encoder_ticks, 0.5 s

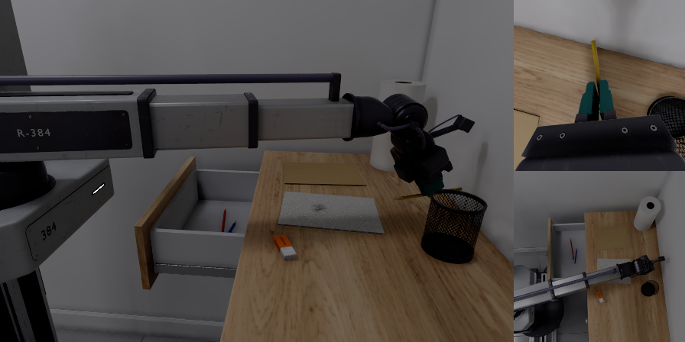R joints -12 145 145 8 -57 166, 818 188 219, 51 23 -83, 40 -91 0, 6. Torso joints 592. Base. Camera 514 -494 511, -7 93 -37, 100 8 1
1908,145,145,2135,1403,3938,6,592,0,0,2048

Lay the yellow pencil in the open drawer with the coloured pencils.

1909,145,145,2137,1402,3937,0,592,-1,-49,2109
